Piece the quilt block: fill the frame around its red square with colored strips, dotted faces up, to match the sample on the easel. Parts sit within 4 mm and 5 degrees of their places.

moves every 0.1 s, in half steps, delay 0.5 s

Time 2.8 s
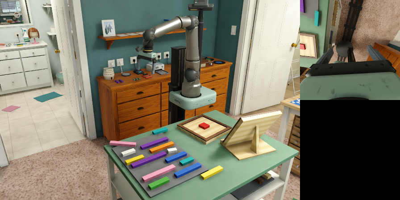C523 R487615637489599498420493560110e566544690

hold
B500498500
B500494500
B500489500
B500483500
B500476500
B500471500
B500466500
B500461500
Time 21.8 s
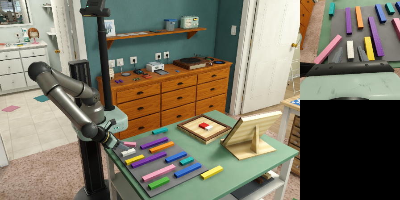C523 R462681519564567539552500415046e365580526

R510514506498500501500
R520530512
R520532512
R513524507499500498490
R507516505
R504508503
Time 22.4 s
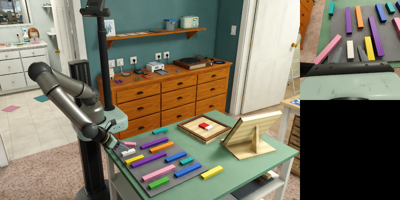C523 R462681519563567539552500415046e365580526

hold
hold
R500500500501500502476
hold
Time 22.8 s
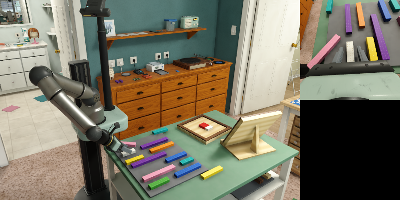C523 R465688521564567538552499415036e368585521

hold
hold
hold
hold
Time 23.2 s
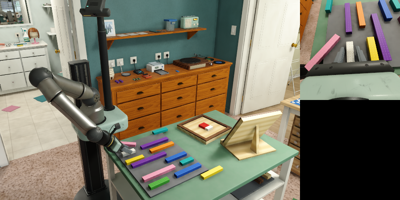C523 R466689522564567538552499415036e368585520

R500482500
R504460503
R516444509500504500500
R535438518499508498500
R560446531499516498500
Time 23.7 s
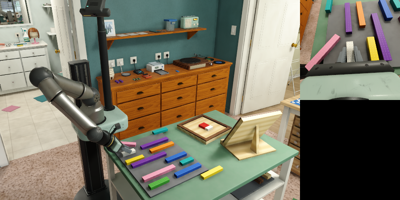C523 R466689522563567538552500415023e369585520

R582464542500528500500e530478509
R594478547500534500500
R594484549499534498500
R593490550499534498500
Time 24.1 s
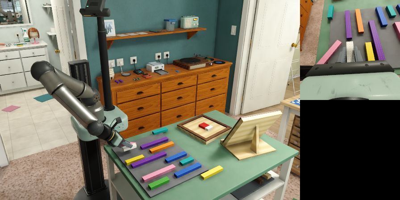C523 R469679523564568537550500413023e369579525

R592492548502536499500
R592494548502536499500
R593496550500536500500
R594496549500536500500e625512483
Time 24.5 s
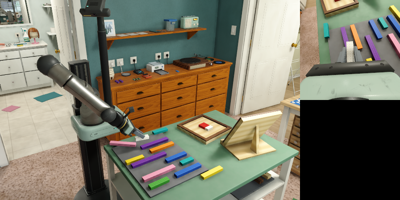C523 R487672532570568523531499405023e376573528

R594498549499536498500e638510499
R592500548499534498500e641512513
R594500547500534500500e641514526
R594500547498536501500e639518539
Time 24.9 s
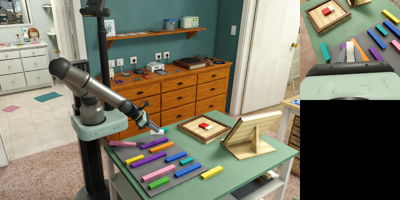C523 R507670543574567504505500400023e392575521

R592502548498536501500e632524547
R591502551500534500500e625530556
R590502549500534500500e619536561
R590504549500534500500e613544567
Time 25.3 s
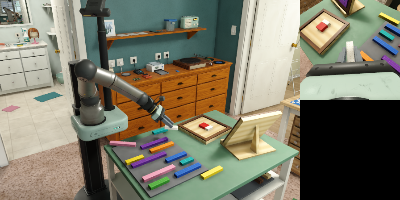C523 R528670554572567484478500402023e421577521

R590506549499534498500e605548573
R592506548499534498500e598554581
R592508548500534500500e592560587
R589512548500530500500e583566592
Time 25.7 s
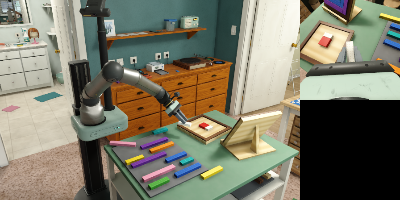C523 R551670567564567463450500413023e457585534

R587516549499524498500
R575522539499514498500
R556528529
R533530514499500498500
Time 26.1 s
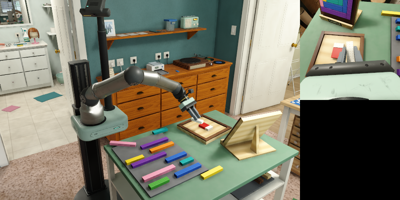C523 R568671576554567449432500427023e474593547

R515528503
R506520499
R502512499
hold
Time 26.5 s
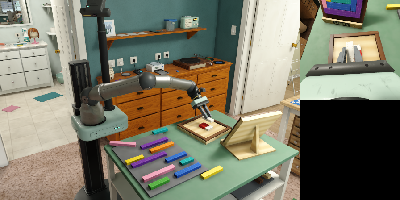C523 R587676587545568442421500439023e491610569

hold
hold
hold
hold
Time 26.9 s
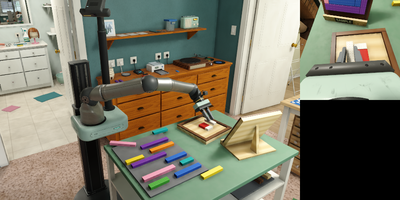C523 R589680587546567442421500438023e493613571

R499500498
hold
R499504498
R499508498
R499510498
R499508498500502500500
R499508498
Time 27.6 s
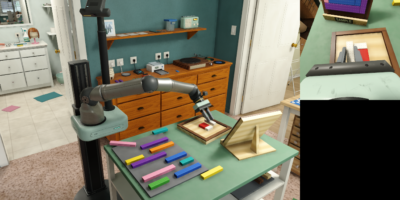C523 R589681587546567442421500438023e493613571

R499510498
R498510501
hold
R500502500501500502517
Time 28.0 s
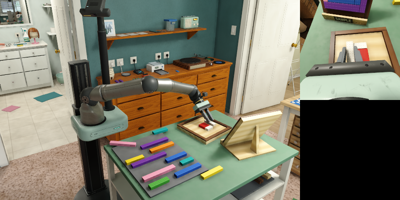C523 R588682587546567442421500438023e493614570

hold
hold
hold
hold
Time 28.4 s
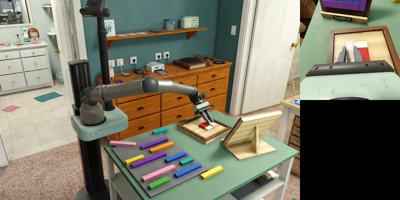C523 R588684587545567441421500439023e493615571

hold
R495482503
R487464500499496498500
R475458479499488498500
R464464454498480501503
R458474434498470501500e442446404
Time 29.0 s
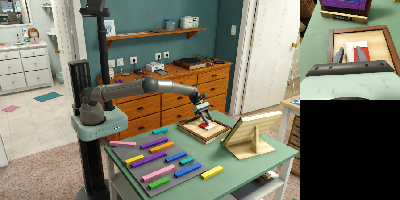C523 R588684587545568442421500439040e493615571

R455484429500464500500e430452395
R455490424500462500500
R455492424500462500500
R455496424500462500500
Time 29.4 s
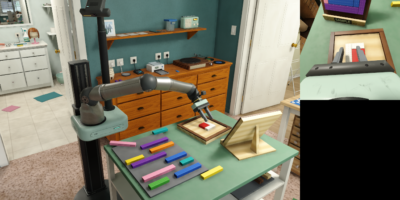C523 R585678585548567443424500436040e490609566

R457498423500462500500
R458498425502462499500
R457496423501462497500
R455498424499462498500
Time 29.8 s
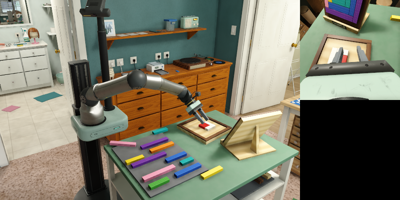C523 R576674570561566456442499418043e475597545

R455500424500462500500
R457500423500462500500
R457502423502462499503
R458502425502462499500
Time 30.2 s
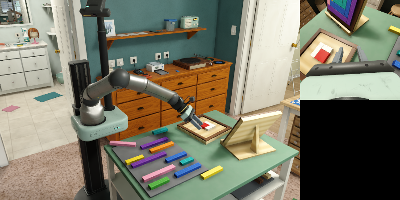C523 R566673553571566476469499405043e455591528

R458500425501462497500
R457500423501462497500
R455504424502462499500
R455506424500462500500
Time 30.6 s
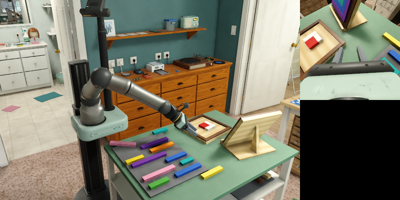C523 R556673536576565497497499400043e437586520

R455512424500464500500
R462520429502474499500
R474524443502486499500
R494526472
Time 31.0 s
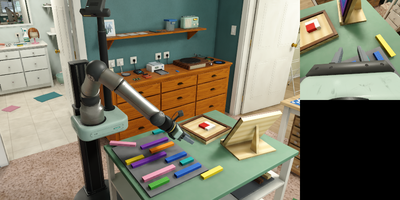C523 R546673519574564519526499404046e434579524

R509526495
R511518503
R504508503
R501504502
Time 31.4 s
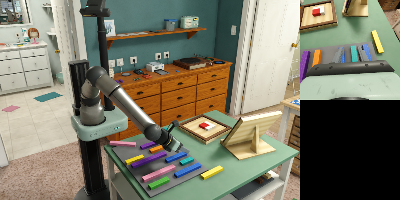C523 R536676502567564538550499413046e434586518

hold
hold
hold
hold
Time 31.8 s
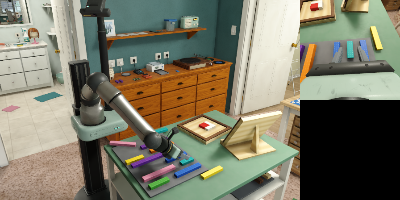C523 R536681499566563540552499415046e435591515

R511514508
R521530514501498502500
R523532513
R516524509500500500490
R507516505
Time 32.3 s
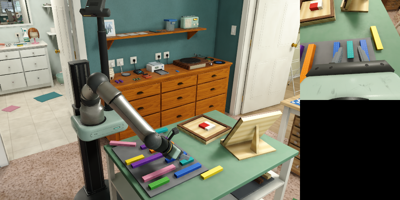C523 R537681499567563539552499414046e435591515

R504508503
R501504502
hold
hold
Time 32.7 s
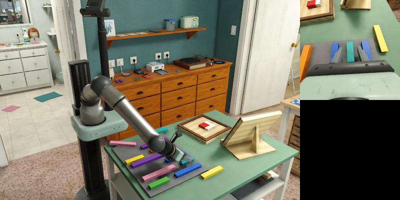C523 R540687501566564540552500415043e439595514

R500500500498500501476
hold
hold
hold
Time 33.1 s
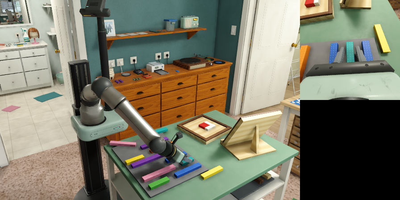C523 R541689502566564540552500415036e440597514

hold
hold
R500482500
R501462502
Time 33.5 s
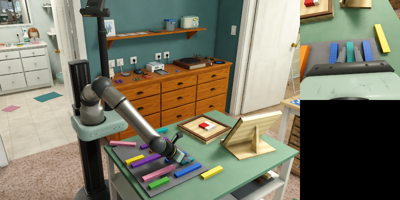C523 R541689502566564540552499415023e440596514

R505444513
R511436528
R521444557502498499500e498460526
R529462580502496499500e507468526
R533478591500496500500e516472530
R536486597500496500500e521478530
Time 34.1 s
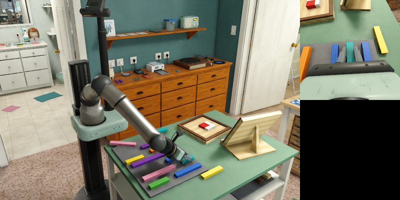C523 R541685502566564539552499415023e439594516

R535490595500496500500e523484526
R535494595500496500500e526486527
R535496595500496500500e528490526
R535498595500496500500e528494526
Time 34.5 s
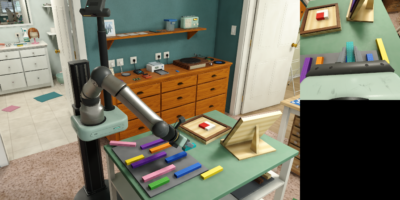C523 R546673514565564541553500415023e440585522

R535498595500496500500e530496527
R536500597e534498529
R536502597500496500500e537500530
R535502595e537504530
